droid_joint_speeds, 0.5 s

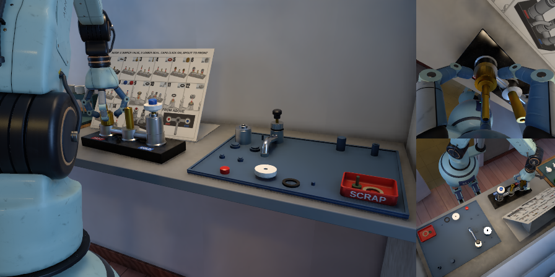R joints -38 16 103 -8 53 120, 360 281 80, 0 0 -100, 21 -98 0, 47, tips 0 -32 132, 27 16 132, -27 15 132. Torso joints 193. Base. Camera -257 -404 308, 83 46 -32, 48 -88 -2

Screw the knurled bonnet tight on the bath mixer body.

[0.00, 0.00, 0.00, -0.01, 0.00, -1.94, 0.67, 0.000, 0.000, 0.000, 0.000, 0.000, 0.000, 0.000, 0.000, 0.000, 0.000, 0.000, 0.000, 0.000]
